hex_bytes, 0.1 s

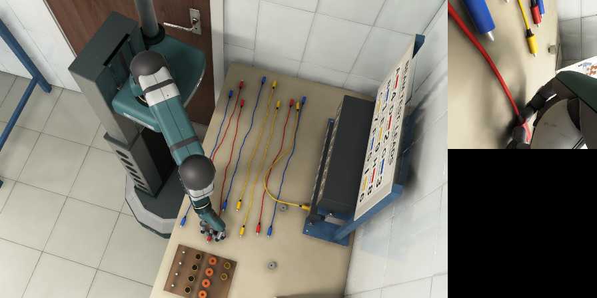R -60 1599 293, -27 81 -52, 89 0 -46, 2, tips 18 34 106, 18 59 107, 7 44 70. Base. Camera 2420, 0 93 38, 100 1 0

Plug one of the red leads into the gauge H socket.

800800800800800800FFF8008008008008008008018017EA800800800
